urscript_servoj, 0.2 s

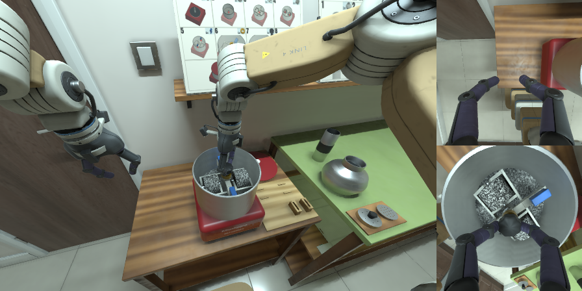R joints 131 4 -126 87 -59 39 -150, 428 -130 261, 0 0 -100, 79 -61 0, 31, tips 0 -23 145, 0 24 146. L joints 143 14 -121 106 -62 29 -90, 421 164 325, 24 2 -97, 3 -100 -2, 35, tips 0 26 146, 0 -26 147. Torso joints 433. Base. Head -14 38. Camera 112 -21 615, 76 -19 -62, -24 -97 0
servoj([2.2806, 0.0746, -2.2044, 1.5264, -1.0241, 0.6848, -2.6239]) # right
rq_move(193) # right
set_thumb([0.000, -0.023, 0.145]) # right
set_index([0.000, 0.024, 0.146]) # right
servoj([2.4955, 0.2455, -2.1097, 1.8446, -1.0804, 0.4995, -1.5725]) # left
rq_move(183) # left
set_thumb([0.000, 0.026, 0.146]) # left
set_index([0.000, -0.026, 0.147]) # left
set_torso([0.433])
set_base([0.000, 0.000, 0.0000])
set_head([-0.2447, 0.6626])

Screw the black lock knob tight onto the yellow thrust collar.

servoj([2.2727, 0.0781, -2.2030, 1.5364, -1.0198, 0.6708, -2.6159]) # right
rq_move(222) # right
set_thumb([0.000, -0.005, 0.138]) # right
set_index([0.000, -0.004, 0.135]) # right
servoj([2.4961, 0.2458, -2.1092, 1.8458, -1.0806, 0.4995, -1.5716]) # left
rq_move(182) # left
set_head([-0.2435, 0.6629])
